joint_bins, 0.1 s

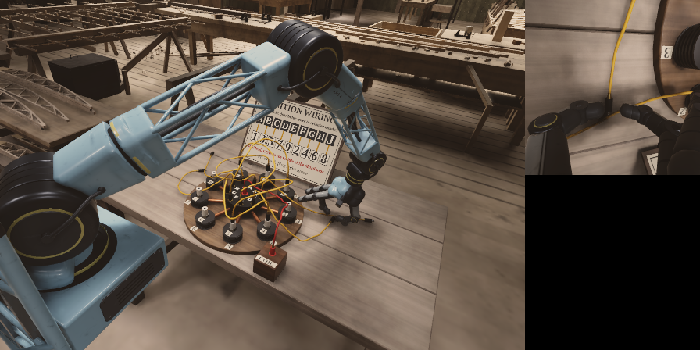R joints 33 62 6 77 7 47 -119, 754 -331 888, 0 21 -98, 11 97 21, 24, tips 0 -25 158, 30 124 157, 0 22 160, -30 125 157. Torso joints 646. Base. Camera -121 -454 1621, 75 35 -56, 46 -88 6

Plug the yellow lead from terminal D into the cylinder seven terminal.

127 130 127 127 127 127 129 39 128 128 128 128 128 128 128 128 128 128 128 128 128 128 128 128
